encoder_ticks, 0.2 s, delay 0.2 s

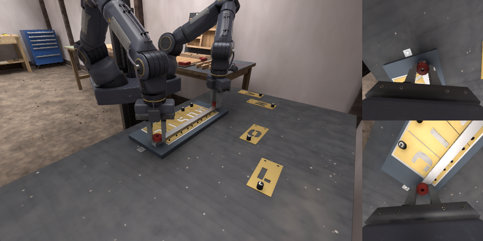R joints -22 59 -19 73 -4 54 41, 575 -100 47, 0 0 -100, 45 89 0, 29. L joints 34 44 41 106 -60 58 -50, 451 232 46, -1 0 -100, 100 -4 -1, 29. Torso joints 541. Base. Camera 1036 -267 372, -77 42 -48, 48 88 0
1799,2715,1831,2876,2003,2665,2509,29,2429,2544,2517,3254,1363,2706,1474,29,541,0,0,2048

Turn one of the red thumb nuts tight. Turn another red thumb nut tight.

1799,2715,1831,2875,2003,2666,2509,50,2429,2544,2517,3253,1365,2707,1477,50,541,0,0,2048
